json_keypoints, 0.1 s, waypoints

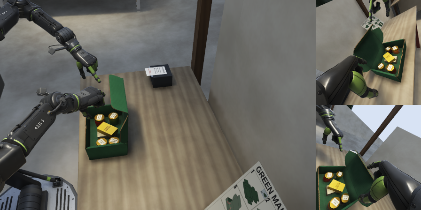R 467 -97 284, 26 27 -93, 68 63 37, 56, tips 15 0 124, 27 102 125, 5 41 64, -10 38 59, -21 38 55. L 441 202 204, 13 -15 -98, -69 70 -20, 59, tips 15 0 124, 17 -108 123, 5 -40 64, -9 -38 59, -21 -38 55. Base. Camera 529 -906 989, 16 73 -67, 98 -20 1
{"right": {"points": [435.4, -129.0, 395.4, 440.7, -121.1, 269.8, 492.8, -73.2, 298.2], "thumb": [14.6, 0.3, 124.2], "index": [27.0, 102.3, 125.1], "middle": [5.4, 40.8, 63.9], "ring": [-10.1, 37.9, 58.5], "little": [-21.1, 37.9, 54.6]}, "left": {"points": [424.8, 220.5, 321.2, 413.7, 229.6, 195.7, 467.8, 174.6, 211.6], "thumb": [14.5, -0.4, 124.4], "index": [17.0, -108.0, 123.0], "middle": [5.4, -40.2, 64.0], "ring": [-9.4, -38.0, 58.8], "little": [-20.9, -37.6, 54.6]}, "base": [0.0, 0.0, 0.000]}

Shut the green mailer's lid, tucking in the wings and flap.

{"right": {"points": [482.1, -154.6, 392.8, 485.7, -142.3, 267.4, 535.8, -92.0, 297.6], "thumb": [14.5, 0.4, 124.2], "index": [26.9, 102.1, 125.2], "middle": [5.4, 39.9, 63.9], "ring": [-10.5, 38.3, 58.1], "little": [-20.5, 38.1, 55.7]}, "left": {"points": [469.6, 220.6, 339.2, 457.9, 225.9, 213.6, 509.9, 169.4, 231.1], "thumb": [14.5, -0.3, 124.3], "index": [17.0, -109.6, 122.1], "middle": [5.4, -39.6, 64.5], "ring": [-9.6, -38.4, 59.1], "little": [-21.4, -37.9, 55.6]}, "base": [0.4, -0.2, 0.001]}
